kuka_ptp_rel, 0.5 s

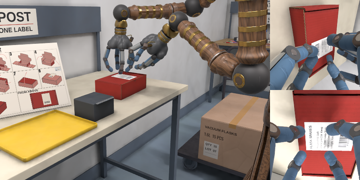R joints 24 59 -88 83 56 -86 -78, 714 -29 965, 6 0 -100, -73 69 -5, 62, tips 0 -40 179, 43 -1 180, 0 42 180, -40 0 179. L joints 8 -11 -40 126 -29 -80 -110, 560 29 1010, 68 4 -73, 50 70 50, 33, tips 0 45 179, 7 3 178, -3 -8 177, -52 0 180. Torso joints 531. Base. Camera -103 1083 1264, 52 -80 -29, -84 -54 0

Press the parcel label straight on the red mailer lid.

R: PTP_REL {A1 -0.14, A2 -1.40, A3 -1.54, A4 -1.61, A5 0.74, A6 1.07, A7 -0.43}
R: GRIP(59.9)
R: SET_index({index_x -1.0, index_y 0.4, index_z -0.2})
L: PTP_REL {A1 5.61, A2 -2.54, A3 13.61, A4 5.18, A5 17.55, A6 2.67, A7 -11.29}
L: GRIP(18.1)
